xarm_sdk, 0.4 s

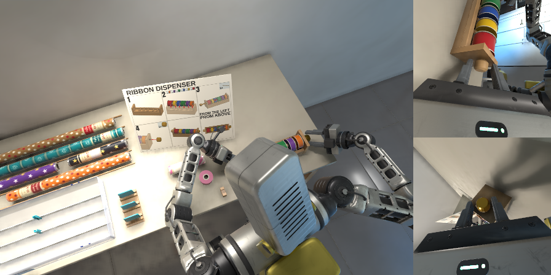R 278 -409 61, 69 44 -57, -68 14 -72, 41. L 341 -115 61, -67 -61 -41, -59 11 80, 41. Base. Camera 33 197 1145, 40 -21 -90, -53 -85 -4
right.set_servo_cartesian([277.6, -409.5, 61.5, -128.2, 23.5, -74.8])
right.set_gripper_position(317)
left.set_servo_cartesian([340.9, -114.6, 60.9, 117.4, -26.1, -60.6])
left.set_gripper_position(319)
base.move(0.0, 0.0, 0.0)

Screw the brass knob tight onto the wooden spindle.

right.set_servo_cartesian([276.9, -409.3, 60.8, -123.0, 20.9, -72.8])
right.set_gripper_position(155)
left.set_servo_cartesian([341.4, -114.7, 60.2, 112.1, -21.7, -58.4])
left.set_gripper_position(157)
